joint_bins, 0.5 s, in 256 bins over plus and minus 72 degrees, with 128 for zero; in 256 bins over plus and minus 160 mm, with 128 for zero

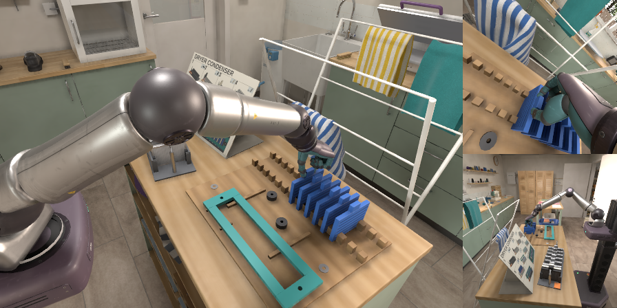R joints 26 59 43 71 -57 30 25, 742 -3 108, 0 0 -100, 100 10 0, 13, tips 15 26 124, 15 66 125, 6 43 72, -10 41 64, -21 39 58. Torso joints 793. Base. Camera 257 -480 639, 35 72 -59, 90 -44 0

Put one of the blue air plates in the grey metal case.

132 122 137 125 132 139 122 0 128 132 127 128 125 127 128 128 125 128 128 126 129 128 126 128 128 128 128
